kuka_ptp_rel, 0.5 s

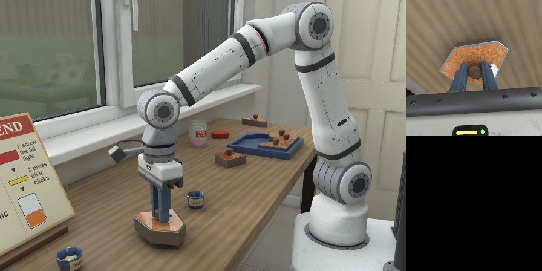R joints -38 17 105 0 59 -11, 442 303 57, 0 0 -100, 75 -66 0, 23. Torso joints 358. Base. Camera 166 983 415, 25 -93 -25, -96 -26 1

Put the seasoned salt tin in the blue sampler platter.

PTP_REL {A1 0.05, A2 0.57, A3 -13.25, A4 -0.06, A5 12.60, A6 14.55}
GRIP(11.8)
